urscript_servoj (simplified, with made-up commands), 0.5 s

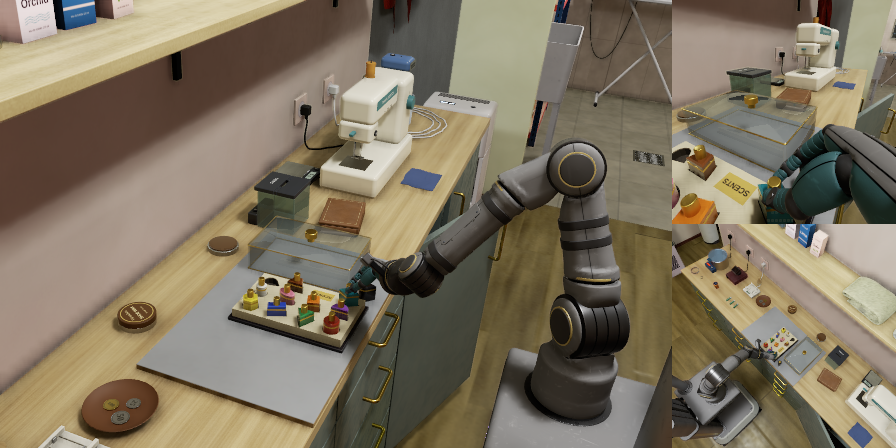R joints 55 18 61 134 70 -48 7, 500 -71 81, 69 9 -72, 15 -99 3, 2, tips 13 29 105, 13 50 105, 5 37 55. Torso joints 521. Base. Camera 159 1012 845, 29 -83 -48, -93 -36 6
servoj([0.9676, 0.3192, 1.0648, 2.3466, 1.2254, -0.8464, 0.1240])
rq_move(250)
set_thumb([0.013, 0.029, 0.105])
set_index([0.013, 0.050, 0.105])
set_middle([0.005, 0.037, 0.055])
set_torso([0.521])
set_base([0.000, 0.000, 0.0000])

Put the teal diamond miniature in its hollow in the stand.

servoj([0.9439, 0.3614, 1.0409, 2.3465, 1.1859, -0.8769, 0.1477])
rq_move(255)
set_thumb([0.013, 0.030, 0.104])
set_index([0.013, 0.049, 0.105])
set_base([0.000, 0.000, -0.0002])
